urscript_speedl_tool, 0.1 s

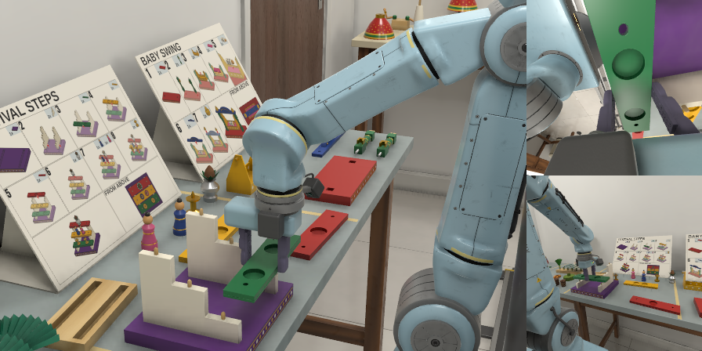R 22 517 951, 0 100 1, -93 0 37, 45. Camera 617, 0 37 93, 100 0 0

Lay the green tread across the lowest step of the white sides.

speedl(in_tool([0.073, 0.051, 0.034, 0.00, 0.00, 0.00]), a=5)
rq_move(129)
